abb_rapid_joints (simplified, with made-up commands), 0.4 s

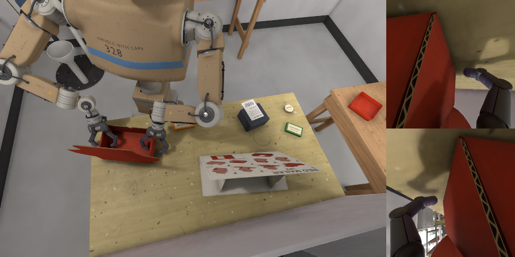R joints 61 36 -109 113 -12 -56 26, 391 -128 18, 57 28 -78, -21 96 19, 46, tips 0 -32 131, 0 30 130. L joints 64 16 -108 109 -57 -69 78, 372 100 16, 60 -12 -79, 4 99 -11, 47, tips 0 32 130, 0 -32 131. Torso joints 546. Base. Camera 595 296 889, -40 -2 -91, -16 99 5
T_ROB_R: MoveAbsJ [61.0,35.9,-109.4,112.6,-12.5,-55.7,25.5], v10, fine, tool0;
T_ROB_R: g_MoveTo 45.7;
T_ROB_R: Set_thumb [0.0,-32.5,131.1];
T_ROB_R: Set_index [0.0,29.9,130.1];
T_ROB_L: MoveAbsJ [64.3,16.4,-108.4,108.7,-57.2,-69.0,78.3], v10, fine, tool0;
T_ROB_L: g_MoveTo 47.0;
T_ROB_L: Set_thumb [0.0,31.7,130.2];
T_ROB_L: Set_index [0.0,-31.8,130.6];
Set_torso [546.3];
Set_base [0.0,0.0,0.0];

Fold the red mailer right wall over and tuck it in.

T_ROB_R: MoveAbsJ [70.7,38.5,-96.4,120.4,-49.7,-42.8,55.5], v200, fine, tool0;
T_ROB_R: Set_thumb [0.0,-31.4,130.1];
T_ROB_R: Set_index [0.0,30.9,129.8];
T_ROB_L: MoveAbsJ [71.7,24.5,-97.2,120.6,-68.5,-51.9,85.2], v200, fine, tool0;
T_ROB_L: g_MoveTo 46.4;
T_ROB_L: Set_index [0.0,-31.2,130.4];
Set_base [0.0,-0.1,0.0];
